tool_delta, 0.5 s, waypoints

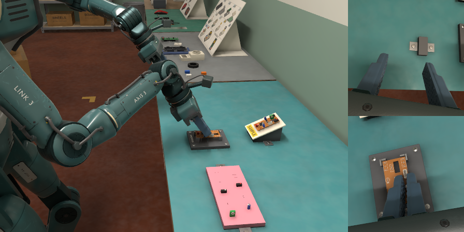R 92 450 773, 56 82 6, 10 1 -99, 5. L -10 359 986, 59 81 -3, -4 -1 -100, 50. Base. Camera 494, 0 46 89, 100 -1 0

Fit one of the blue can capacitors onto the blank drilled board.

R499501499500498500495 L500500501500500500500 B500500500
